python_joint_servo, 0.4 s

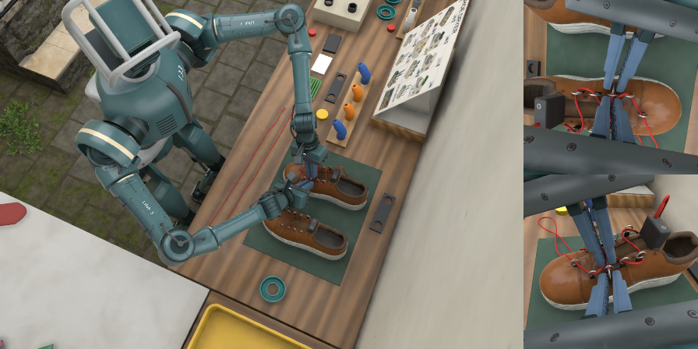R joints 73 28 -99 85 -78 17 -54, 539 47 79, 30 79 -53, 93 -13 34, 8. L joints 103 27 -125 94 -92 40 -31, 539 83 93, 31 -25 -92, -93 13 -34, 5. Torso joints 401. Base. Camera 676 -530 1392, -20 38 -90, 90 43 -2
right.servo_j([1.273, 0.485, -1.722, 1.483, -1.354, 0.289, -0.940])
right.gripper.move(0.008)
left.servo_j([1.804, 0.477, -2.175, 1.649, -1.602, 0.700, -0.538])
left.gripper.move(0.005)
torso.move(0.401)
base.move(0.000, 0.000, 0.000)

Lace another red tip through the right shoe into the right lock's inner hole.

right.servo_j([1.270, 0.484, -1.716, 1.481, -1.348, 0.297, -0.943])
right.gripper.move(0.009)
left.servo_j([1.802, 0.476, -2.175, 1.647, -1.602, 0.700, -0.539])
left.gripper.move(0.000)
